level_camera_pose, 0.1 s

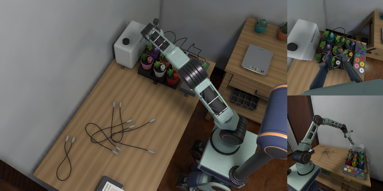R 93 1203 1035, 21 84 50, 97 -25 0, 24. Base. Camera 1511, 0 87 50, 100 0 0
R523801509521584550597475500024 B500500500

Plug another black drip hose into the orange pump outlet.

R521795494525587542594468510024
